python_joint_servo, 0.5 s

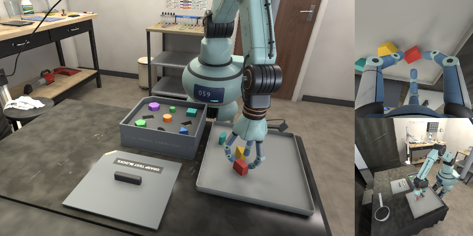R joints -20 43 90 -5 39 38, 504 187 820, 1 -1 -100, 97 -25 1, 47, tips 0 -31 146, 27 16 147, -28 16 147. Torso joints 265. Base. Camera 1091 143 1280, -83 -23 -51, -29 96 3
arm.servo_j([-0.341, 0.753, 1.566, -0.090, 0.683, 0.657])
arm.gripper.move(0.047)
arm.move_thumb(0.000, -0.031, 0.146)
arm.move_index(0.027, 0.016, 0.147)
arm.move_middle(-0.028, 0.016, 0.147)
torso.move(0.265)
base.move(0.000, 0.000, 0.000)

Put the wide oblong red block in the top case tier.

arm.servo_j([-0.337, 0.790, 1.563, -0.078, 0.641, 0.638])
arm.gripper.move(0.033)
arm.move_thumb(0.000, -0.025, 0.145)
arm.move_index(0.018, 0.011, 0.145)
arm.move_middle(-0.019, 0.011, 0.145)
